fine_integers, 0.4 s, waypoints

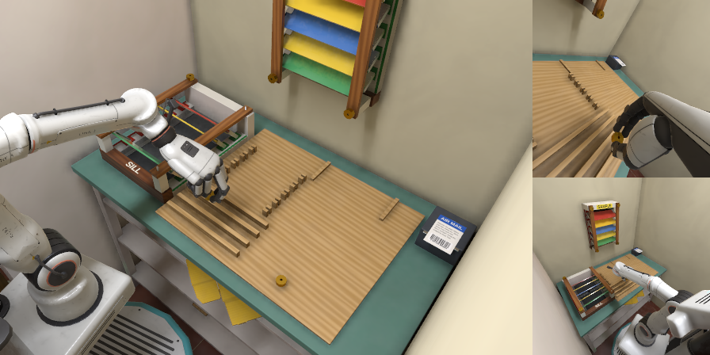R 411 -237 140, 0 -7 -100, 5 -100 7, 19, tips 22 49 175, 34 88 178, 8 89 177, -14 61 79, -31 60 72. Base. Camera -261 -710 1034, 64 28 -72, 42 -91 2
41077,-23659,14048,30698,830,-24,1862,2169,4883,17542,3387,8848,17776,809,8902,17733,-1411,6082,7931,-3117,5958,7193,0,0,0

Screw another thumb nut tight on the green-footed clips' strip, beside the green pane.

43173,-10014,17601,30755,2786,62,399,2286,6349,17064,3263,8140,17554,846,8128,17432,-1453,6085,7960,-3042,5919,7229,-4,-5,0
